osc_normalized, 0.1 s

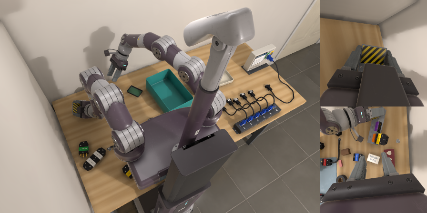R 532 99 1025, -17 54 -82, 98 17 -9, 42. L 514 338 879, 70 48 -53, 71 -36 61, 64. Base. Camera -315 307 2044, 46 -30 -84, -45 -89 7

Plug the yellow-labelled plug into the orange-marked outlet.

[0.000, 0.000, 0.000, 0.000, 0.000, 0.000, 0.11, -0.032, 0.012, -0.005, -0.006, 0.056, 0.097, -0.14, 0.000, 0.000, 0.000]
